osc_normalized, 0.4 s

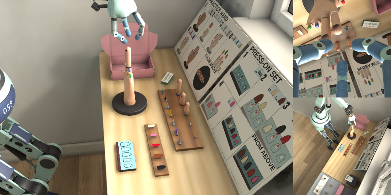R 466 133 271, 22 10 -97, 64 74 22, 33, tips 0 -24 146, 21 12 146, -21 12 146. Camera 586 -786 747, -5 78 -62, 100 8 2

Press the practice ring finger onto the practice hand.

[0.484, 0.083, -0.085, -0.026, -0.008, 0.056, 0.53, 0.000, 0.000, 0.000, 0.000, 0.000, 0.000, 0.000, 0.000, 0.000]
